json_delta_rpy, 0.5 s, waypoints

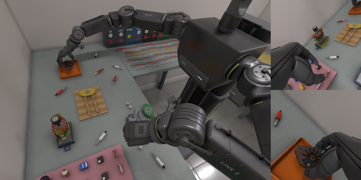R 656 -449 61, 3 6 -100, 100 9 4, 48, tips 12 10 105, 17 71 105, 3 71 106, -11 67 103, -23 67 91. L 498 170 203, -11 -23 -97, -90 43 0, 15, tips 12 -20 105, 12 -59 106, 5 -37 62, -9 -33 55, -18 -33 50. Base. Camera 612 335 619, -34 -59 -73, -91 41 9

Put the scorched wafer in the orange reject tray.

{"right": {"position": {"x": 1.0, "y": 1.3, "z": -44.3}, "rotation": {"roll": -0.4, "pitch": 0.3, "yaw": 0.0}, "grip": 0.40, "thumb": {"thumb_x": 0.2, "thumb_y": 12.8, "thumb_z": -1.1}, "index": {"index_x": 0.2, "index_y": -7.3, "index_z": -0.2}, "middle": {"middle_x": 0.0, "middle_y": -3.9, "middle_z": -0.3}, "ring": {"ring_x": 0.2, "ring_y": -1.0, "ring_z": -0.1}, "little": {"little_x": 0.1, "little_y": -0.1, "little_z": 0.0}}, "left": {"position": {"x": 0.1, "y": -0.1, "z": 0.0}, "thumb": {"thumb_x": 0.2, "thumb_y": -0.7, "thumb_z": 0.0}, "index": {"index_x": -0.3, "index_y": 0.3, "index_z": 0.0}, "middle": {"middle_x": 0.0, "middle_y": -0.1, "middle_z": 0.2}, "ring": {"ring_x": 0.4, "ring_y": 0.1, "ring_z": -0.7}, "little": {"little_x": 0.3, "little_y": -0.1, "little_z": 0.1}}, "base": {"forward": -0.2, "left": 0.1, "turn_left": 0.0}}
